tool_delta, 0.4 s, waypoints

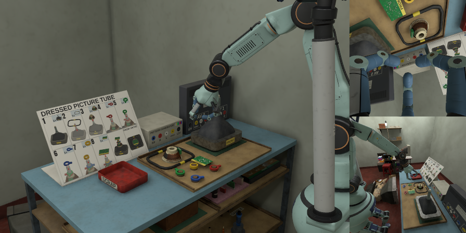R 91 502 1349, -30 89 34, -94 -34 8, 30, tips 0 -23 133, 20 12 132, -20 12 132. Base. Camera 722, 0 35 94, 100 0 0

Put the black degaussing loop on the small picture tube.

R523512547525510542499t500501500i500500499m500500500
